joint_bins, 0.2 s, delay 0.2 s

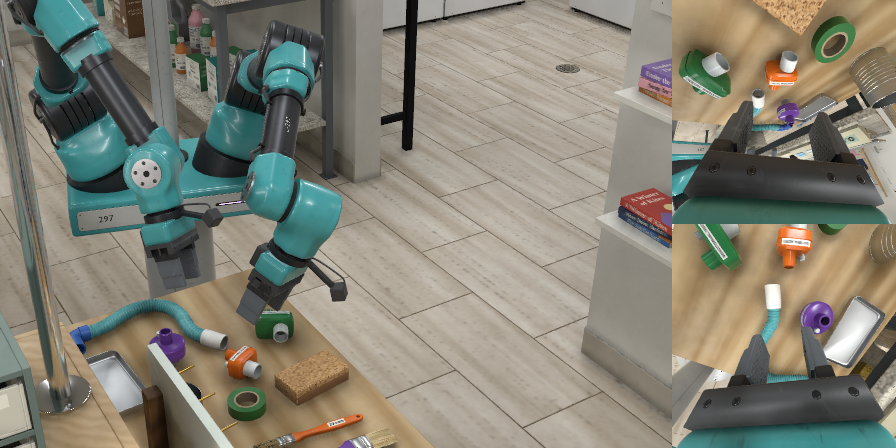R joints -19 40 114 -63 19 16, 657 -49 129, 36 14 -92, 81 -54 23, 42. L joints -12 60 56 8 66 55, 782 65 130, -5 -45 -89, 73 -62 27, 70. Camera 2084 -153 1032, -84 22 -50, 26 97 0

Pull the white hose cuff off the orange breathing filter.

128 127 130 127 127 128 115 129 127 129 129 127 127 190
